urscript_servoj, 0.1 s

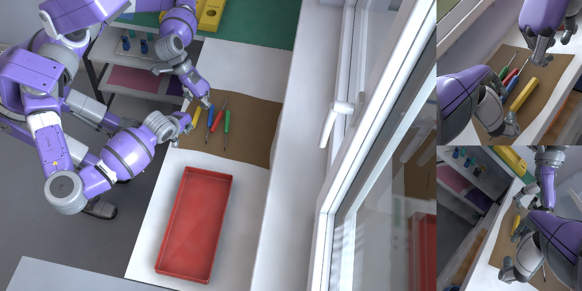R joints 110 59 -76 121 93 -57 -30, 464 -103 792, 14 1 -99, 8 100 2, 18, tips 17 24 106, 17 71 108, 6 44 74, -10 40 66. L joints 110 39 -78 130 46 -84 63, 479 36 792, 2 4 -100, -92 40 -1, 19, tips 17 -23 107, 17 -70 108, 7 -44 72, -10 -40 65. Torso joints 248. Camera 757 -858 1970, -12 53 -84, 97 23 1
servoj([1.9212, 1.0325, -1.3199, 2.1120, 1.6308, -0.9884, -0.5313]) # right
rq_move(206) # right
set_thumb([0.017, 0.024, 0.106]) # right
set_index([0.017, 0.071, 0.108]) # right
set_middle([0.006, 0.044, 0.074]) # right
set_ring([-0.010, 0.040, 0.066]) # right
servoj([1.9284, 0.6879, -1.3672, 2.2656, 0.8047, -1.4691, 1.1037]) # left
rq_move(204) # left
set_thumb([0.017, -0.023, 0.107]) # left
set_index([0.017, -0.070, 0.108]) # left
set_middle([0.007, -0.044, 0.072]) # left
set_ring([-0.010, -0.040, 0.065]) # left
set_torso([0.248])

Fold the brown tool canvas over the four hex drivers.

servoj([1.9479, 1.0115, -1.3474, 2.0875, 1.6933, -0.9914, -0.6445]) # right
rq_move(207) # right
set_middle([0.006, 0.043, 0.074]) # right
set_ring([-0.010, 0.041, 0.066]) # right
servoj([1.9335, 0.7944, -1.3600, 2.2799, 0.8874, -1.3012, 0.8608]) # left
rq_move(203) # left
set_index([0.016, -0.070, 0.108]) # left
set_middle([0.007, -0.044, 0.073]) # left
set_torso([0.246])
